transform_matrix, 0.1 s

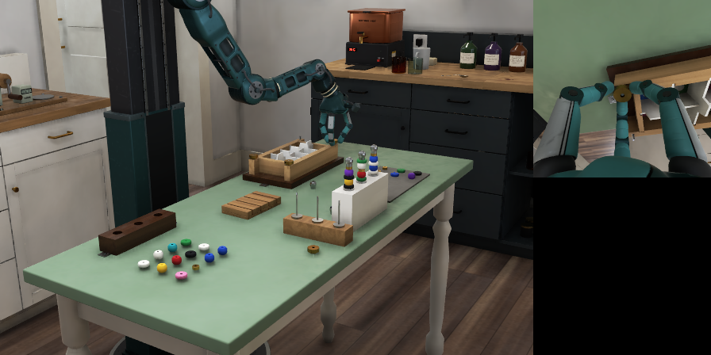R 252 480 82, 0 -1 -100, -64 -77 1, 26, tips 0 -23 152, 19 11 153, -17 10 153. Base. Camera 1352 -1413 644, -56 77 -30, 81 58 -2
matrix: 0.768 -0.641 -0.002 0.252 -0.641 -0.767 -0.010 0.480 0.005 0.009 -1.000 0.082; gripper: 0.026; thumb: 0.000 -0.023 0.152; index: 0.019 0.011 0.153; middle: -0.017 0.010 0.153
base: 0.000 0.000 0.000

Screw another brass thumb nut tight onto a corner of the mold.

matrix: 0.715 -0.699 0.007 0.253 -0.699 -0.715 -0.002 0.480 0.007 -0.003 -1.000 0.081; gripper: 0.020; thumb: 0.000 -0.019 0.151; index: 0.015 0.009 0.151; middle: -0.014 0.008 0.151
